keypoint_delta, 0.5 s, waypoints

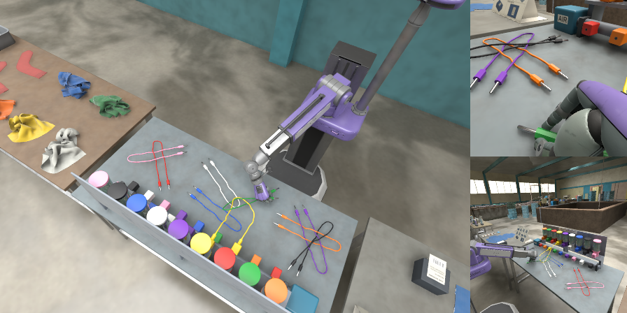R 275 1295 611, 56 82 8, 4 7 -100, 0, tips 15 34 122, 16 59 122, 6 33 79, -8 29 72, -16 30 62. Base. Camera 1309, 5 83 56, 100 -6 0

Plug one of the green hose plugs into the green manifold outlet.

R500491499t501515494i502486496m500499494r500498494l500501496 B500500500
